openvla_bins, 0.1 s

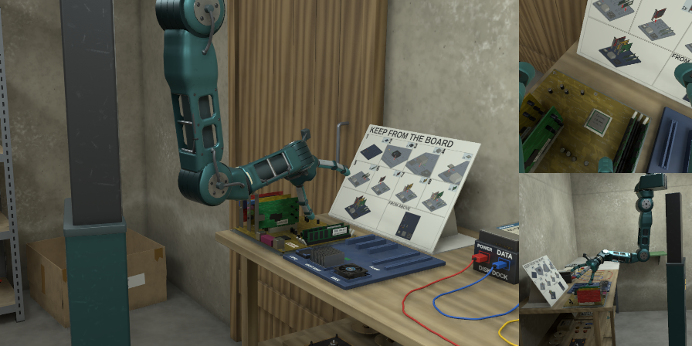R 153 34 1744, 47 45 76, 61 45 -65, 148, tips 0 -86 152, 73 42 152, -73 42 152. Base. Camera 522, 0 -98 -21

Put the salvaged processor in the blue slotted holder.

128 129 128 124 127 131 230 128 132 128 124 126 128 132 126 128 128 128 128
